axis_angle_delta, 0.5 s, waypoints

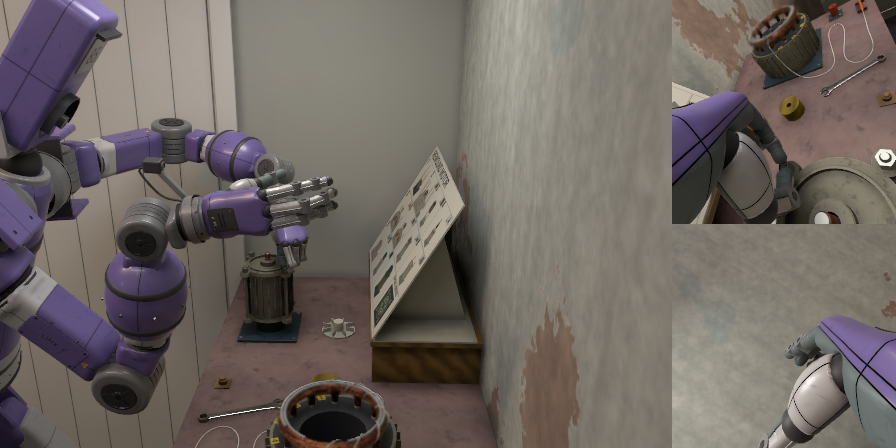R 544 -237 490, 83 53 18, 52 -85 10, 96, tips 15 -12 123, 21 106 124, 4 106 125, -13 107 122. L 519 179 163, 0 1 -100, -32 95 1, 1, tips 18 -34 106, 18 -57 108, 7 -44 63, -10 -43 57. Base. Camera 525 -1099 747, 7 93 -35, 100 -8 0

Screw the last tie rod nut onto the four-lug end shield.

right position: 0.0 0.0 -0.1; rotation: -0.36 -0.89 0.26 0.2; thumb: 0.0 0.0 0.0
left position: -0.2 -0.2 -0.1; rotation: 0.00 0.00 -1.00 47.8; gripper: 0.0; thumb: 0.0 -0.6 -0.3; index: 0.2 0.9 -0.5; middle: 0.0 0.0 0.0; ring: 0.0 0.0 0.0
base: 0.0 0.0 0.0
